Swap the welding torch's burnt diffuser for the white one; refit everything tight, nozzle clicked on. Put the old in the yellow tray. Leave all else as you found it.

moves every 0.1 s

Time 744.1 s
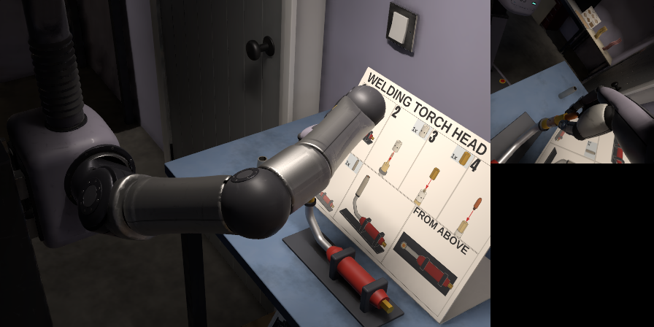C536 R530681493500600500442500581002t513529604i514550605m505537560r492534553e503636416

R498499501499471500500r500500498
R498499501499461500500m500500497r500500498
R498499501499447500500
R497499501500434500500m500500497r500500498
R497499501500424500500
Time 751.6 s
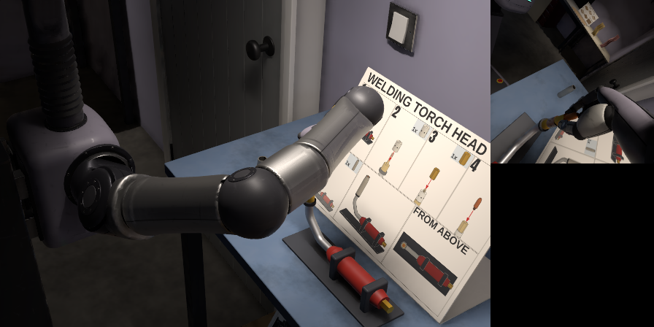C536 R529680493500600500444500583002t513529604i513550605m506537560r492534553e502635415

R498499501499456499500t500510497i501491497m500500497r500500498
R498499501499440500500r500500498
R498499501500428500500t500507498i501493498m500500497r500500498
R498499501500423501500t501506498r500500498
R498499501500421501500m500500497r500501498
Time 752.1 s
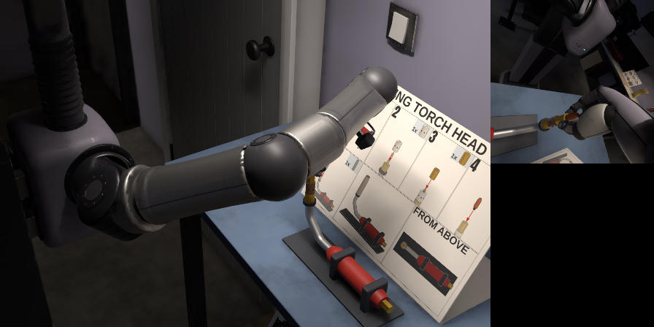C536 R529680493501600500401501516003t513529604i513551605m506537556r492534550e509633431

R498499501500420501500t501508497i501491497
R498499501500420501500t500507498i501493498m500500498r500501498e502490543
R498499501499421500500t500506498i501494498e492479537
R498499500499421500500e483468530
R498499500499421500500t500508498i501492498e471456525
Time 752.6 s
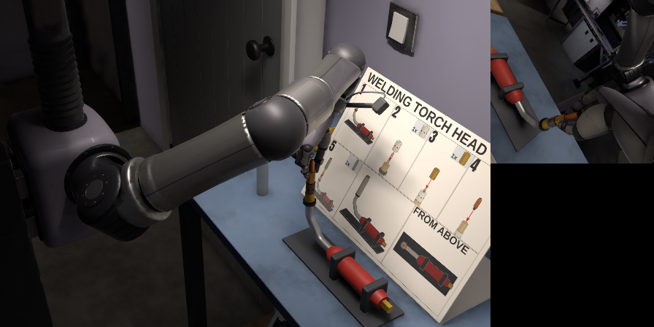C536 R529680493501600501438501422003t513528604i513551605m506537554r492535548e509628448

R499499500499420500500t500507498i501493498e461449519
R499499499499420500500t500508498i501492498e459452507
R499499499499420500500t500506499i501492498r500501500
R500499499499420501500t500507498i501491497m500500499
R500499499499420501500t500510497i502490497
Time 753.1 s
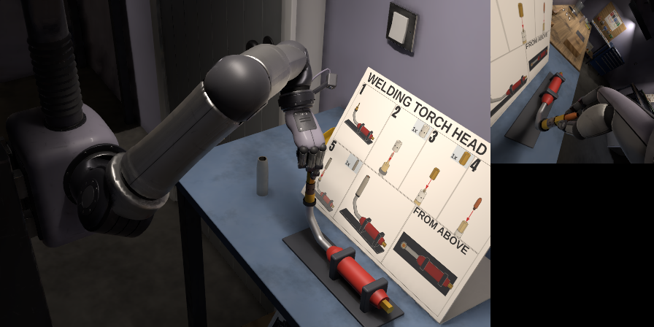C536 R529680493500600501538501408003t513528605i513550605m506537554r492536548e497613449

R500499500499420500500t500512496i502489496m500501499r500500499e496507443
R500499500499421499500t501514495i502489496
R499499501500421499500t501515494i502488495e502531427
R499499501500421500500t501515495e505549423
R499499502500420500500e508568423
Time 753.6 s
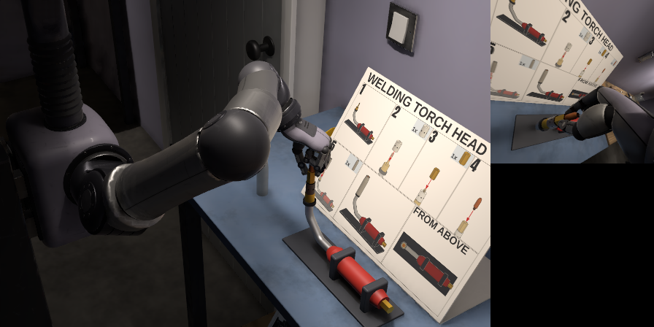C536 R529680493499600500597501477003t513529604i513550605m506538553r492536547e496620424

R500499501500420499500i502487495
R500499501500421499500
R500499501500422499500
R500499501501425499500
R500498501502444498500
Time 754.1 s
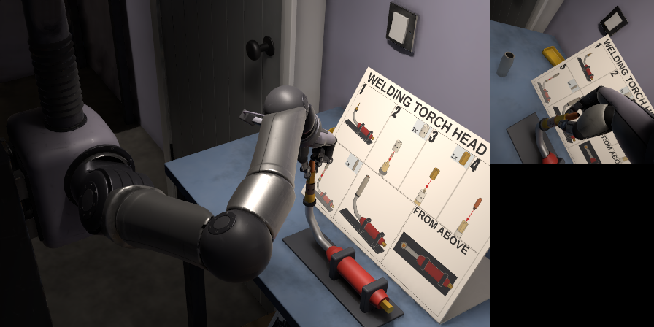C536 R529680493499600498568502573002t513529604i513551605m506538553r492536547e496644404

R500498501502466498500
hold
Rt501511496i502488496
Rt500507498i501493498
Rt500506498i501494498r500500501
Rt500505499i501495499m500500501
R499499501500501500500t500502499i500498499m500500501
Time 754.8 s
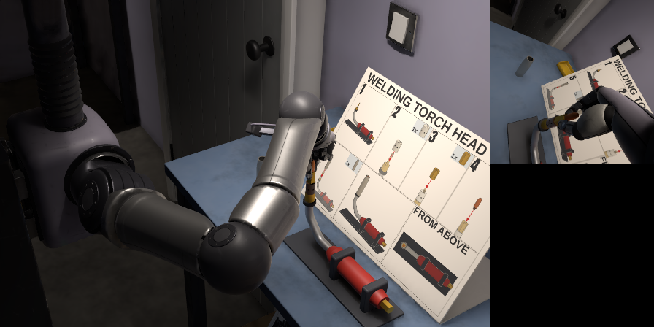C536 R529680493500600500544500590004t513528605i513551605m506538553r492536547e496647402

R499500501500503500500t500500499i500501500m500500499r500500499
R499500501500509500500t500499500i500502500m500500499r500500499
R499500501500519500500t500497500i500503500
R499500501499537500500t500496500i500504500
R499499500499556500500i499502500
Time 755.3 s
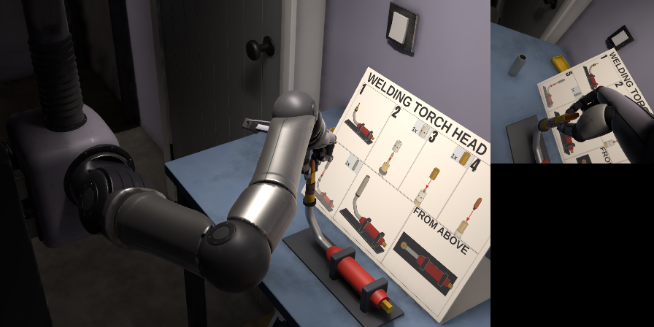C536 R529680493500600500558500581008t513525604i513554605m506538553r492536547e496646402

R499499501500570500500t500497500i500502500m500499504r500499504e506459528
R500498501500577499500i500501500m500499505
R500499501501580499500r500500505
R500498501501581498500i500501500r500499505
R500498501500581498500m499498504r500499504
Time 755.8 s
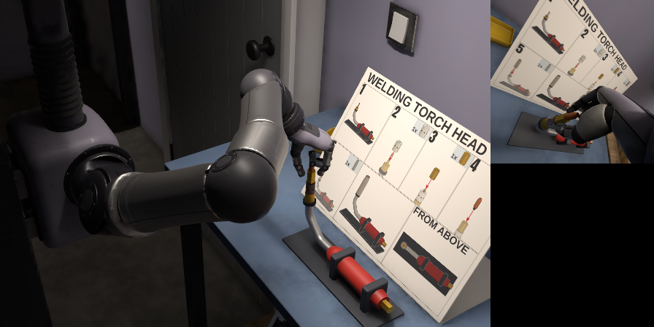C536 R529680493498600500600502497012t513522604i513556605m506537557r492535552e499627418

R499499501500581498500m499499504r500499503
R498499501499580498500
R498499501499580499500r500500501e500481565
R498499501499580499500m500501501e494482562
R498499502499580499500m500501501
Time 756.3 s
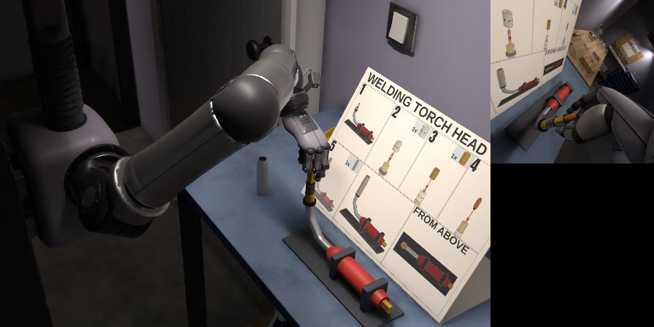C536 R529680493499600500545501411012t513522604i513557605m505536561r492534555e499616444

R498498502499580499500
R499498502500580499500m500500501
R499499502500580499500
R499499501500580500500
R499499501500580500500
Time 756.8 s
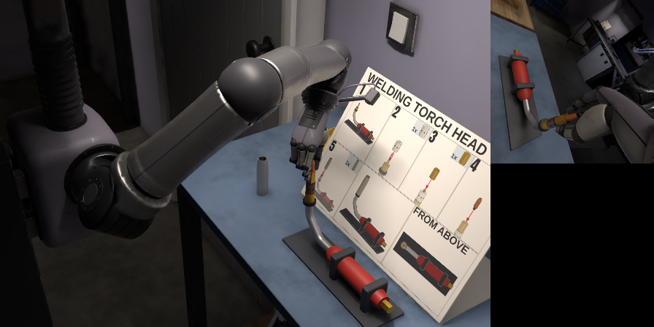C536 R529680493500600501453501412012t513522604i513557605m505536562r492534555e501617455

R499499501500580501500e511513476
R500500501500580500500e515521456
R499500501500580501500e516531437
R499499500500581501500e513539425
R499498500500581501500e504541421
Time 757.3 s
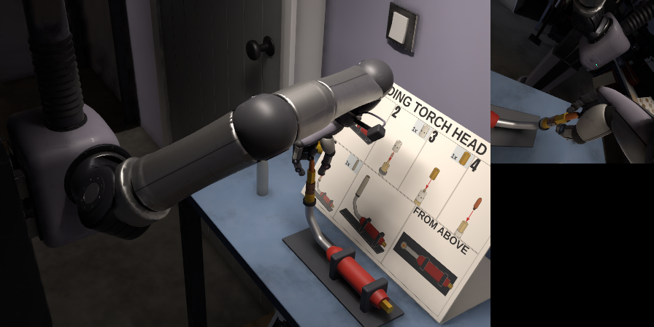C536 R529680493501600500400501499012t513522604i513557605m505536562r492534555e506625439

R499497500500581501500
R499497500501578501500e481524432
R499498501502559500500
R498498501502536500500
R498499502m500501500
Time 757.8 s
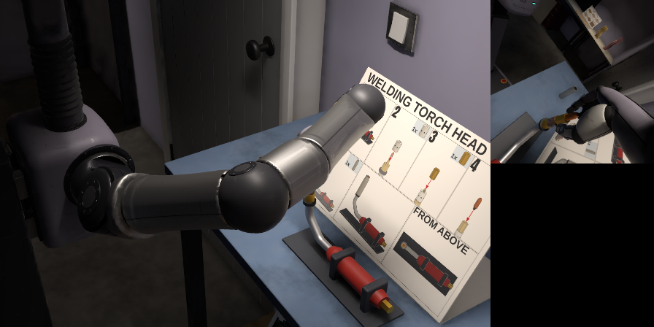C536 R529680493500600500446500584012t513522604i513557605m505536562r492534555e502634416

hold
hold
hold
R499499500500499500500t500503500i500497500
Rt500505500i500496500m500499500
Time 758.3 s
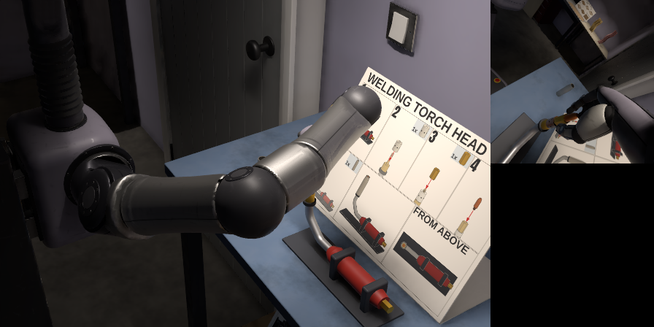C536 R529680493500600500450500587011t513523604i513556605m505537562r492534555e501635414

R499499500500498500500i500496500
Rt499504500i500496500
Rt499504500i500496500
R499500500500498500500t499504500i500495500
Rt500501500i500498500
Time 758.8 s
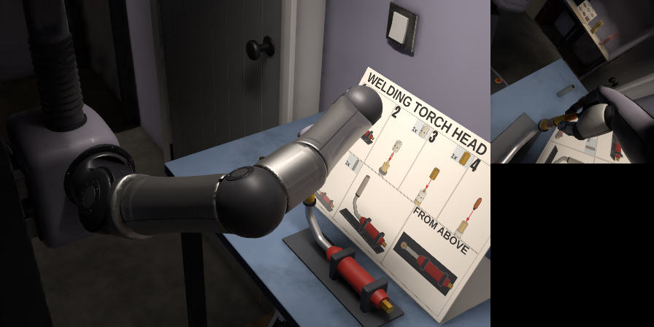C536 R529680493500600500449500586004t513527605i513551606m505536562r492534555e501635415

R499500501500495500500t501506498i501495498m500500499
R499500501500487500500t501511496i502489496m500500497r500500498
R499500501500474500500t501515495i502486495
R499499501499456500500t500510497i501491497m500500497r500500497
R498499501499440499500t500509497m500500497
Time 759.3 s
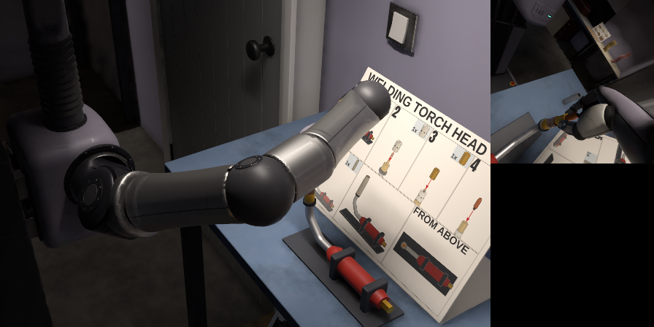C536 R529680493500600499426501567002t513529604i513551605m505537559r492534553e504634420

R498499501500429500500r500500498
R498499501500423500500i502490497m500500497r500500498
R498499501500421501500t501511496i502489496r500500498
R498499501500421501500t501509497i502490497m500500497r500500498
R498499501500421501500t501511496i502489496r500500498e501490542
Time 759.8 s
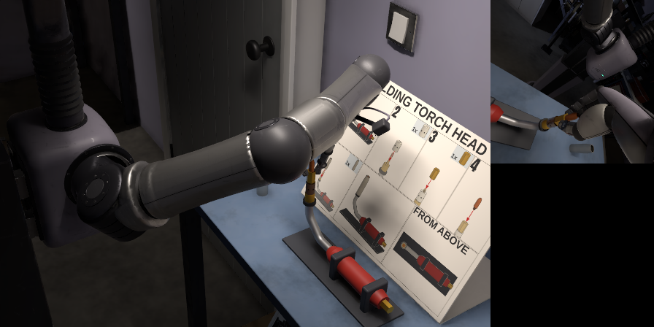C536 R529680493501600500404501472003t513528604i513550605m505537555r492534550e511633440

R498499500499421501500t501510497i501490497m500500498r500501498e492479536
R498499500499421500500t501508497i501492497m500501498r500501498e483468530
R498499501499421500500t501507498i501493498e472457525
R499499500499421500500t500508497i501492497r500501499e461449519
R499499499499421500500t500509497i502490496e459453507
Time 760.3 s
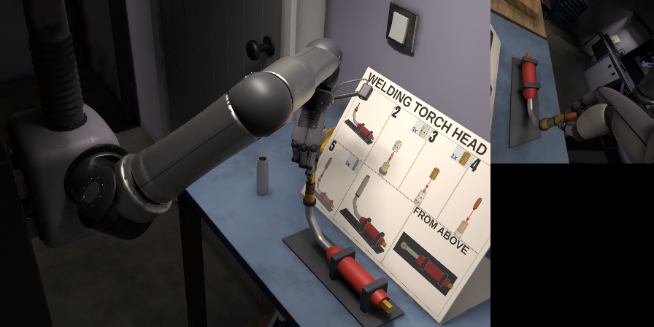C536 R529680493501600501477501403003t514529604i513551605m505538553r492535547e504621451

R500499499499421500500t500511497i502488496
R500499499499420500500t500512496i502487495
R500499499499420501500t500513496
R500499500499420500500e496507442
R500499500499421500500i502488496
